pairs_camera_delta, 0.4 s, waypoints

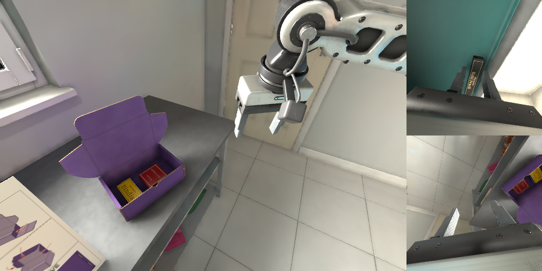R 116 -13 381, -3 62 79, -99 10 -12, 70. L -615 369 378, 7 87 48, 90 15 -41, 34. Base. Head -9 40. Camera 561, 0 -77 -64

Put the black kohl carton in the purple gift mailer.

R: position x=+0 y=+0 z=+0 | L: position x=-2 y=+9 z=+10 rotation rx=+0.1 ry=+0.0 rz=+0.0 grip=-4 | base forward=+0 left=+0 turn_left=+0.0
